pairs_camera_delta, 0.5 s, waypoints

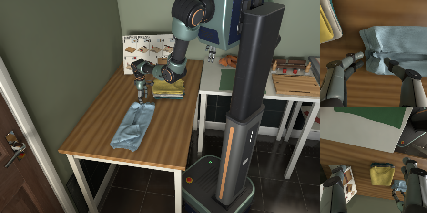R 321 -343 1609, -14 76 64, 3 65 -76, 126, tips 0 -75 146, 12 74 147, -12 74 146. L -110 -51 1566, 6 79 61, -22 61 -76, 47, tips 0 32 145, 12 -31 147, -12 -32 147. Base. Camera 1740, -5 -80 -60

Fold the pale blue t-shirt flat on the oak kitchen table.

R: position x=+0 y=+0 z=+0 thumb thumb_x=+0 thumb_y=+0 thumb_z=+0 index index_x=+0 index_y=+0 index_z=+0 middle middle_x=+0 middle_y=+0 middle_z=+0 | L: position x=+3 y=+43 z=+21 grip=-1 thumb thumb_x=+0 thumb_y=+1 thumb_z=+0 index index_x=+0 index_y=+0 index_z=+0 middle middle_x=+0 middle_y=+0 middle_z=+0 | base forward=+0 left=+0 turn_left=+0.0
